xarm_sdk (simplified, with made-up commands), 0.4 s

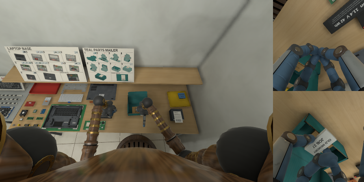R 436 -62 123, 12 6 -99, -5 100 5, 35, tips 0 -26 179, 141 0 162, 0 29 182, 26 0 114. L 416 231 149, 4 -14 -99, -4 99 -14, 0, tips 0 11 178, 15 2 178, 1 -8 177, -14 2 178. Base. Head 0 60. Camera 99 1 1109, 50 0 -87, 0 -100 0
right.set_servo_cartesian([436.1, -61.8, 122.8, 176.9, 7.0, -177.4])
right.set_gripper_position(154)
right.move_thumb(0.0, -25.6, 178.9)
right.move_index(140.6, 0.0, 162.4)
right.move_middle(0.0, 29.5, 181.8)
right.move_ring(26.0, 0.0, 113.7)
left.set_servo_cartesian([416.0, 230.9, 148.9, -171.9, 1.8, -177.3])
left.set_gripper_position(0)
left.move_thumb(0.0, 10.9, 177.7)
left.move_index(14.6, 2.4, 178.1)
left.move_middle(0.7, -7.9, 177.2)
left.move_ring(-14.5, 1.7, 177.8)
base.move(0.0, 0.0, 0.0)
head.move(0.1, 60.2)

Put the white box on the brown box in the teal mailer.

right.set_servo_cartesian([471.3, -20.1, 113.4, 176.7, 7.0, -177.4])
right.set_gripper_position(89)
right.move_thumb(0.0, -20.7, 176.9)
right.move_index(142.9, 0.0, 160.2)
right.move_middle(0.0, 21.7, 178.6)
right.move_ring(26.2, 0.0, 113.5)
left.set_servo_cartesian([415.9, 230.9, 148.9, -171.9, 1.8, -177.3])
left.set_gripper_position(1)
left.move_thumb(0.0, 9.1, 176.8)
left.move_index(10.8, 2.5, 176.1)
left.move_middle(0.8, -6.2, 176.4)
left.move_ring(-11.9, 1.5, 176.3)
base.move(-0.1, 0.0, 0.0)
head.move(-0.1, 60.1)
